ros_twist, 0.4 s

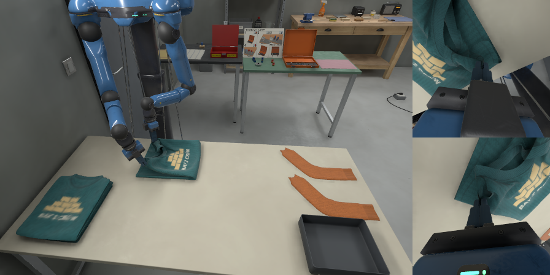R 487 114 77, -9 28 -95, -67 69 27, 4. L 286 108 76, 12 3 -99, -69 -72 -11, 5. Base. Camera 1286 576 907, -78 -12 -62, -13 99 -3

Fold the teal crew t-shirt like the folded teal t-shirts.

right_twist: {linear: {x: 0.003, y: -0.022, z: -0.047}, angular: {x: -0.05, y: 0.02, z: 0.19}}
right_gripper: {position: 0.006}
left_twist: {linear: {x: 0.002, y: -0.025, z: -0.046}, angular: {x: 0.04, y: 0.06, z: -0.19}}
left_gripper: {position: 0.006}
cmd_vel: {linear: {x: 0.000, y: 0.000}, angular: {z: 0.000}}
